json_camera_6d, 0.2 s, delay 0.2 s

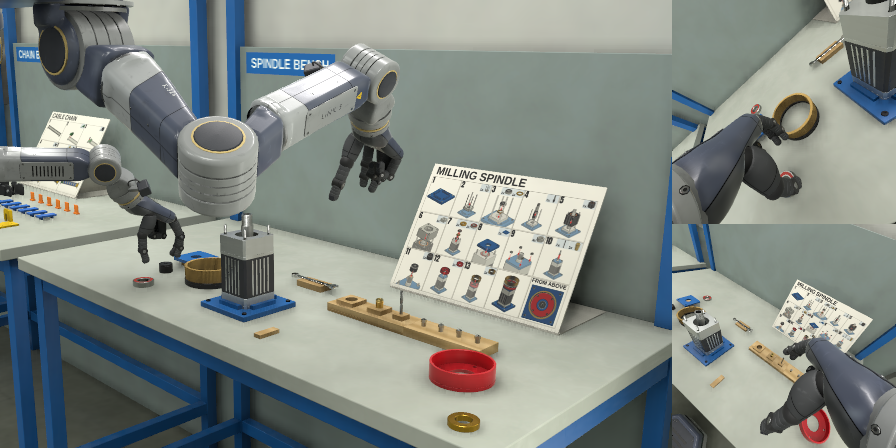R 27 -59 1295, -31 87 38, 50 -19 85, 96, tips 15 -12 123, 24 106 124, 6 106 126, -10 41 66, -22 39 59. L -383 66 1736, -1 97 22, -71 15 -69, 59, tips 15 -10 124, 23 -84 125, 6 -84 125, -10 -40 66, -21 -39 60. Base. Camera 1382, 1 -98 -22
{"right": {"position": [0.027, -0.059, 1.295], "rotation": [-0.813, -0.447, 0.374, 0.495, -0.192, 0.847], "gripper": 0.096, "thumb": [0.015, -0.012, 0.123], "index": [0.024, 0.106, 0.124], "middle": [0.006, 0.106, 0.126], "ring": [-0.010, 0.041, 0.066], "little": [-0.022, 0.039, 0.059]}, "left": {"position": [-0.383, 0.066, 1.736], "rotation": [0.709, 0.164, -0.686, -0.705, 0.154, -0.692], "gripper": 0.059, "thumb": [0.015, -0.010, 0.124], "index": [0.023, -0.084, 0.125], "middle": [0.006, -0.084, 0.125], "ring": [-0.010, -0.040, 0.066], "little": [-0.021, -0.039, 0.060]}, "base": [0.000, 0.000, 0.000]}

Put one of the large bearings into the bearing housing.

{"right": {"position": [0.027, -0.059, 1.295], "rotation": [-0.813, -0.446, 0.374, 0.496, -0.193, 0.847], "gripper": 0.096, "thumb": [0.015, -0.012, 0.123], "index": [0.024, 0.106, 0.125], "middle": [0.006, 0.106, 0.126], "ring": [-0.010, 0.041, 0.066], "little": [-0.021, 0.040, 0.059]}, "left": {"position": [-0.430, 0.091, 1.770], "rotation": [0.710, 0.165, -0.685, -0.704, 0.152, -0.694], "gripper": 0.060, "thumb": [0.015, -0.009, 0.124], "index": [0.023, -0.085, 0.125], "middle": [0.006, -0.084, 0.125], "ring": [-0.010, -0.040, 0.066], "little": [-0.021, -0.039, 0.060]}, "base": [0.000, 0.000, 0.000]}
